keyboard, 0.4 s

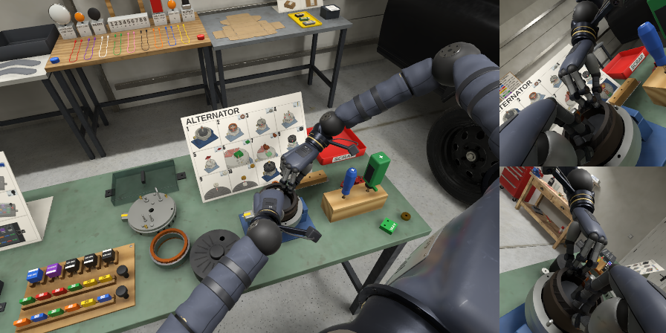R 92 662 553, -28 93 -23, -73 -37 -57, 3, tips 15 37 123, 24 54 126, 7 55 126, -9 40 58, -21 39 53. L 43 662 470, 5 93 36, -12 36 -92, 3, tips 15 -37 122, 24 -54 126, 6 -56 125, -10 -41 58, -21 -41 52. Base. Camera 804, -3 71 70, 100 4 0

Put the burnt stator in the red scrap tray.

R> r57 x3 ring -1 1 -1 little 0 1 -1 L> r57 x3 thumb 0 -1 0 ring -1 -1 -1
